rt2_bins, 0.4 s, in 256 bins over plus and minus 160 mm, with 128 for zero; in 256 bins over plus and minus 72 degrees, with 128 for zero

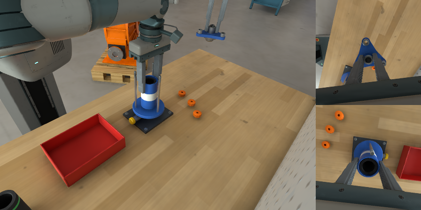R 556 22 144, 0 0 -100, -34 -94 0, 58. L 681 283 282, 0 0 -100, 98 18 0, 27. Camera 797 -474 541, -28 69 -66, 91 42 5

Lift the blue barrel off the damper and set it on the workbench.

0 128 127 191 128 128 128 160 128 128 128 128 128 128 254
